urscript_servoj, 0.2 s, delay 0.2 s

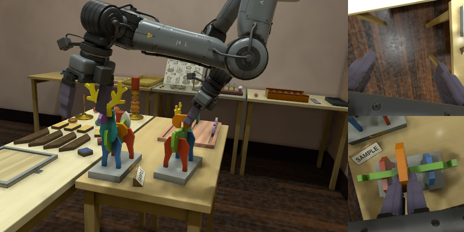R joints 34 15 -117 101 27 -89 -85, 238 6 181, 48 -7 -87, -13 -99 0, 11. L joints 1 4 11 105 58 -97 93, 424 400 284, 22 1 -98, -33 -94 -8, 94. Torso joints 737. Base. Camera 77 986 452, 21 -94 -25, -97 -23 6
servoj([0.5944, 0.2663, -2.0394, 1.7703, 0.4767, -1.5511, -1.4800]) # right
rq_move(226) # right
servoj([0.0137, 0.0698, 0.1929, 1.8284, 1.0119, -1.6888, 1.6149]) # left
rq_move(0) # left
set_torso([0.737])
set_base([0.000, 0.000, 0.0000])

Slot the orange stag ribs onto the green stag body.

servoj([0.5837, 0.2613, -2.0413, 1.7456, 0.4740, -1.5332, -1.4736]) # right
rq_move(254) # right
set_base([0.000, 0.000, 0.0001])
